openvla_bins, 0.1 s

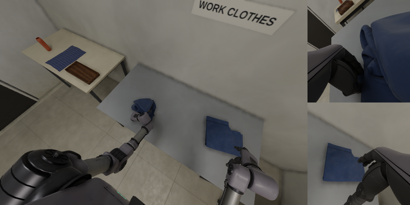R 453 309 586, 0 45 89, 72 -62 32, 96, tips 15 -12 123, 26 105 124, 5 106 125, -16 106 122, -40 102 103. L -148 143 957, 1 45 89, 85 46 -24, 22, tips 14 -24 125, 22 -60 126, 5 -61 125, -12 -62 122, -31 -62 109. Base. Head 31 63. Camera 935, 0 -45 -89

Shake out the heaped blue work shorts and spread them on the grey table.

128 128 128 128 128 128 255 128 128 128 128 128 128 128 128 128 128 128 128 128 128 128 128 128 128 128 128 128 24 128 126 127 128 129 128 128 129 128 128 129 128 128 129 128 128 128 128 128 128
